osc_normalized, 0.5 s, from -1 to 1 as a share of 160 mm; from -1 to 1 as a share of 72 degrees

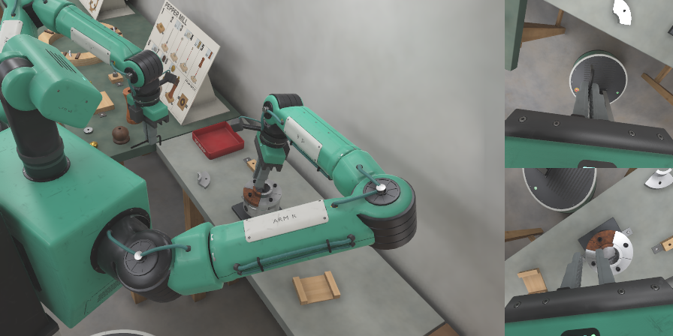R 476 -179 1057, -17 13 -98, 68 73 -2, 22. L 395 119 1076, -1 0 -100, -11 -99 0, 4. Base. Camera -237 -661 1855, 61 43 -66, 61 -79 5

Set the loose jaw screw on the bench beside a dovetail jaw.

[0.024, 0.149, -0.118, -0.066, -0.122, 0.195, 0.61, -0.167, 0.504, 0.055, 0.003, -0.003, 0.379, 1.00, 0.000, 0.000, 0.000]
